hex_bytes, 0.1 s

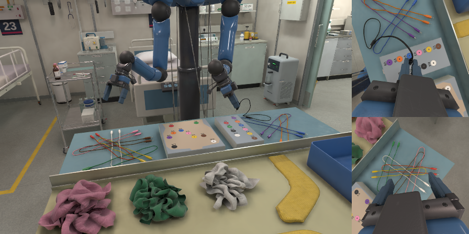R -326 406 1100, -31 80 -52, -86 0 50, 94. L 296 467 1126, 50 86 -10, -28 5 -96, 10. Base. Camera 630, -1 42 91, 100 3 0

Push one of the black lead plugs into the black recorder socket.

8008008008008008000007B98AC82B7C38AB853FFF800800800
